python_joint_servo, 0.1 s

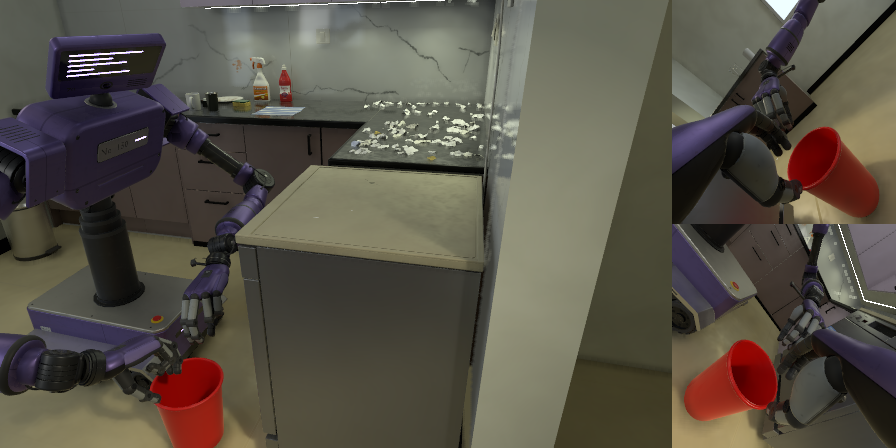R joints -3 52 5 107 107 -60 -102, 572 -470 353, 36 26 -89, 3 96 29, 68, tips 27 35 218, 41 128 219, 11 130 219, -17 71 116, -38 69 104. L joints 69 18 -94 101 29 -22 12, 571 -238 358, 20 -40 -89, -2 91 -41, 71, tips 27 -31 218, 42 -128 219, 11 -129 219, -17 -70 116, -37 -68 104. Torso joints 131. Camera 1383 -1312 1347, -26 87 -42, 96 27 -2
right.servo_j([-0.052, 0.909, 0.090, 1.869, 1.859, -1.043, -1.780])
right.gripper.move(0.068)
right.move_thumb(0.027, 0.035, 0.218)
right.move_index(0.041, 0.128, 0.219)
right.move_middle(0.011, 0.130, 0.219)
right.move_ring(-0.017, 0.071, 0.116)
right.move_little(-0.038, 0.069, 0.104)
left.servo_j([1.203, 0.314, -1.633, 1.768, 0.507, -0.391, 0.202])
left.gripper.move(0.071)
left.move_thumb(0.027, -0.031, 0.218)
left.move_index(0.042, -0.128, 0.219)
left.move_middle(0.011, -0.129, 0.219)
left.move_ring(-0.017, -0.070, 0.116)
left.move_little(-0.037, -0.068, 0.104)
torso.move(0.131)

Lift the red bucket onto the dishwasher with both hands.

right.servo_j([-0.026, 0.884, 0.049, 1.817, 1.856, -1.063, -1.842])
right.gripper.move(0.060)
right.move_thumb(0.027, 0.041, 0.217)
right.move_index(0.041, 0.126, 0.219)
right.move_middle(0.011, 0.126, 0.219)
right.move_ring(-0.017, 0.071, 0.114)
right.move_little(-0.037, 0.069, 0.102)
left.servo_j([1.170, 0.298, -1.649, 1.703, 0.501, -0.326, 0.155])
left.gripper.move(0.061)
left.move_thumb(0.027, -0.039, 0.218)
left.move_index(0.042, -0.123, 0.219)
left.move_middle(0.011, -0.124, 0.219)
